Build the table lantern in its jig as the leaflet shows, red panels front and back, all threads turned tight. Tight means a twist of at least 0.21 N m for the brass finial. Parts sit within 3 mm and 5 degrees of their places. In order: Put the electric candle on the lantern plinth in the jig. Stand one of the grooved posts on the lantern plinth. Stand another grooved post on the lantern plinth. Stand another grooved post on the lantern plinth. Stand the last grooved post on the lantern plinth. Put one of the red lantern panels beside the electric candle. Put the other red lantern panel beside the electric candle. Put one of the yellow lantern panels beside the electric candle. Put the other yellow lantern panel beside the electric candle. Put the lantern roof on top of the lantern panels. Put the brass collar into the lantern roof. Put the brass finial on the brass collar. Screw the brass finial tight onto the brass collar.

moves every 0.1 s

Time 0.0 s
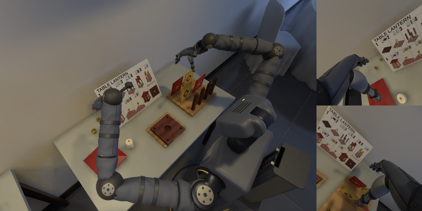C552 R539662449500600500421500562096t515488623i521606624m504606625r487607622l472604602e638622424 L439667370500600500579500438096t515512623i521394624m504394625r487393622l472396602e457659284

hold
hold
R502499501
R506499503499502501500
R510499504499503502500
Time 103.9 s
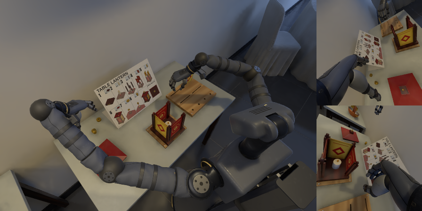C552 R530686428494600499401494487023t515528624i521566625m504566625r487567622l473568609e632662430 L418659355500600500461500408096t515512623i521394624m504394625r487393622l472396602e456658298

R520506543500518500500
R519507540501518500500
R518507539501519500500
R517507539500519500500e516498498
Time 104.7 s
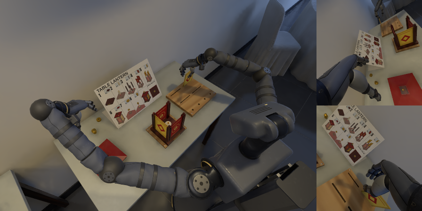C552 R546693463494600503410494543023t515528624i521566625m504566625r487567622l473568609e646663429 L418659355500600500461500408096t515512623i521394624m504394625r487393622l472396602e456658298

R520512542500519500500
R519512541500519500500
R518511538501517500500e501500500
R513509528501513500500
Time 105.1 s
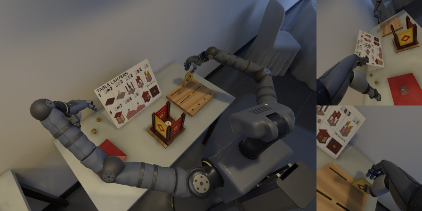C552 R554697479495600503423494564023t515528624i521566625m504566625r487567622l473568609e647665429 L418659355500600500461500408096t515512623i521394624m504394625r487393622l472396602e456658298

R508505518501508500500
R504503508
R501500502500501500500
hold
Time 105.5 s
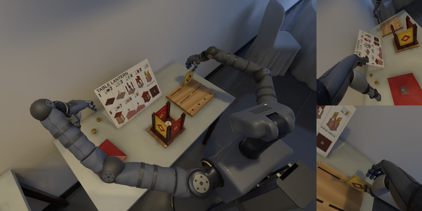C552 R557700486495600504430494571023t515528624i521566625m504566625r487567622l473568609e647665429 L418659355500600500461500408096t515512623i521394624m504394625r487393622l472396602e456658298

hold
hold
R499506500t500503500i500497500m500497500r500497500l500497500
R499512501t500504499i500498499m500499499
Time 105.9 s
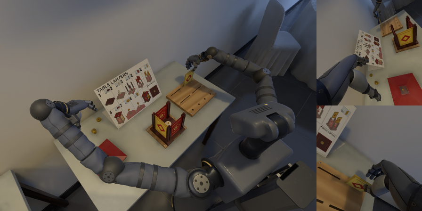C552 R557701486496600504430494571020t515529624i521564625m504565625r487565622l473567609e647665430 L418659355500600500461500408096t515512623i521394624m504394625r487393622l472396602e456658298

R499518501t500502500i500497500m500498500
R499520501t500503500i500499500m500499500r500495500l500495500
R499517500t500501500m500498500r500496500l500498500
R499511501t500504500i500496500m500495500r500494500l500496500
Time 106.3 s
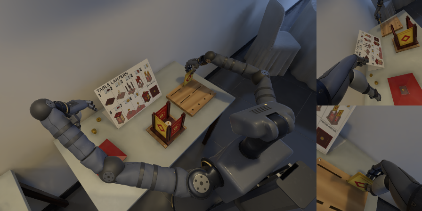C552 R556709487495600504430494571016t515532624i521563625m504563625r488560622l473563609e647669430 L418659355500600500461500408096t515512623i521394624m504394625r487393622l472396602e456658298

R500505500r500494500l500496500
Rt500503500i500496500m500495500r500494500
R500500500t500504500i500496500m500495500r500494500l500496500
Ri500496500m500495500l500496500
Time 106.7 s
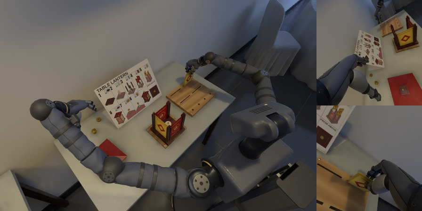C552 R556709487495600505430494571007t515536624i521558625m504557625r487554622l473558609e647669430 L418659355500600500461500408096t515512623i521394624m504394625r487393622l472396602e456658298

R500500500t500504500i500495500m500495500l500496500
Rt500499500i500495500m500495500r500499499l500496500
Ri500495500
Rt500506498i500499499m500500499r500498499l500496500
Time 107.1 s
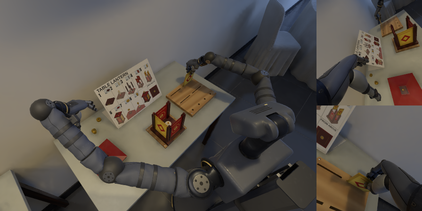C552 R556709487495600505430494571002t515535625i521552626m504552626r487552622l473553609e647669430 L418659355500600500461500408096t515512623i521394624m504394625r487393622l472396602e456658298

Rt501512497i499498498m500500499
Rt501513496
Rt501511497i500497499m500498499r501498499
Rr501497499
R500498500
R501490500
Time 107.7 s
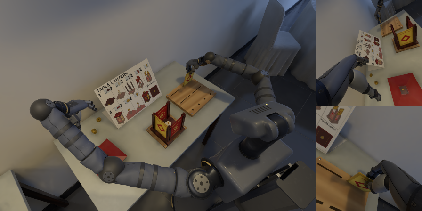C552 R556709487496600504430494571000t515538624i521553625m504553625r487552622l472551609e647669430 L418659355500600500461500408096t515512623i521394624m504394625r487393622l472396602e456658298

R500480497
R497472488501498500500e502486498
R494469479500496500500e501483498
R493474476500490500500t500509497i499495498
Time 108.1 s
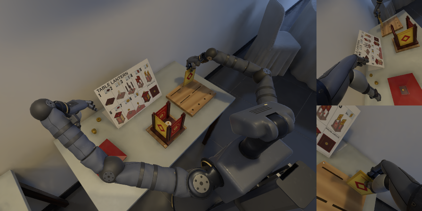C552 R555699482495600505428493569000t516539624i521554625m504553625r488551622l473551609e647664429 L418659355500600500461500408096t515512623i521394624m504394625r487393622l472396602e456658298

R492482475500484499500
R492486474499482499500
R490484471499481499500
R489482466499481499500
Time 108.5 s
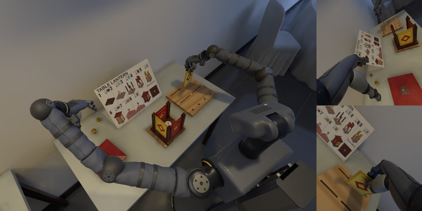C552 R551691470496600503413495548000t516539624i521554625m504553625r488551622l473551609e647663429 L418659355500600500461500408096t515512623i521394624m504394625r487393622l472396602e456658298

R488480463499481499500
R487480462500481500500
R487480462500481500500
R488480461499481499500e488490500
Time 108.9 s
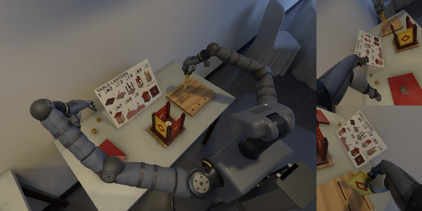C552 R546684456495600502403495525000t516539624i521554625m504553625r488550622l473551609e644661429 L418659355500600500461500408096t515512623i521394624m504394625r487393622l472396602e456658298

R487480461499481499500e485489500
R487480461499481499500e483491500
R487480461499481499500e481493500
R487479461500481499500e480492499
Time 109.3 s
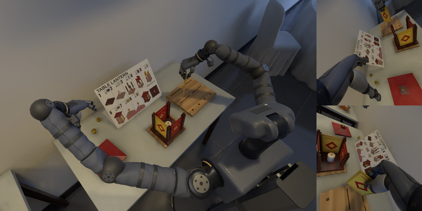C552 R541675439497600500400497496000t516539624i521554625m504553625r488550622l473551609e638657429 L418659355500600500461500408096t515512623i521394624m504394625r487393622l472396602e456658298

R487480461500481500500e479490498
R488480461500481500500
R488480461500481499500
R488481462500481499500
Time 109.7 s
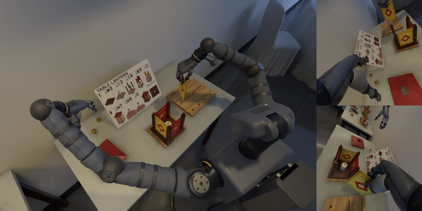C552 R535665420498600500407498464000t516539624i521554625m504553625r488550622l473551609e628652428 L418659355500600500461500408096t515512623i521394624m504394625r487393622l472396602e456658298

R488482465500481499500
R489484469500481499500
R491485471500482499500
R491487472500485499500t499508497i500494498m501497499e478491492
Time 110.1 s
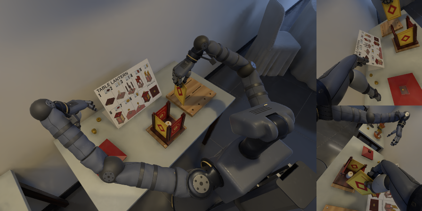C552 R530658405500600500421500439000t516539624i521554625m504553625r488550622l473551609e615649425 L418659355500600500461500408096t515512623i521394624m504394625r487393622l472396602e456658298

R491488473500488500500e481491492
R494495479500493500500e488495495
R497502488499497500500e495500498
R499504496
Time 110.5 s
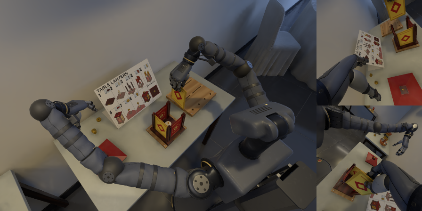C552 R527656396500600500429500430000t515538624i521554625m505552625r488550621l473551609e610646423 L418659354500600500461501408096t515512623i521394624m504394625r487393622l472396602e456658298

R500502500
R500500500500500500500
hold
R500500500
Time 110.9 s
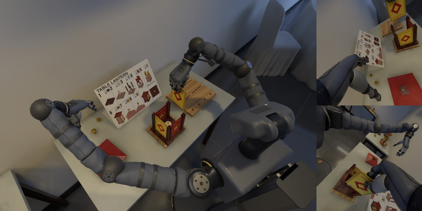C552 R527656396500600500429500430000t515538624i521554625m505552625r488550621l473551609e610647423 L418659355500600500461500408096t515512623i521394624m504394625r487393622l472396602e456658298

R500501501499497501500
R500502501498493502500
R500503500498492501500
R500504500498492501500
